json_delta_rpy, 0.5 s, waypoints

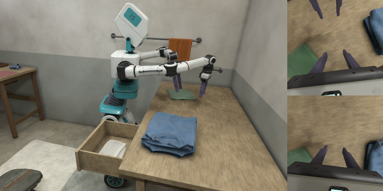R 616 -170 949, -5 2 -100, -48 -88 1, 64. L 459 -84 952, 26 -15 -96, -48 -88 1, 67. Base. Camera 202 -1420 1432, -1 93 -38, 100 3 3

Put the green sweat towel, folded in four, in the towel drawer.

{"right": {"position": {"x": 0.0, "y": -0.1, "z": 0.2}, "rotation": {"roll": 0.1, "pitch": -0.2, "yaw": 0.0}}, "left": {"position": {"x": -0.2, "y": -0.1, "z": 0.0}, "rotation": {"roll": 0.1, "pitch": 0.0, "yaw": 0.0}}, "base": {"forward": 0.0, "left": 0.0, "turn_left": 15.4}}
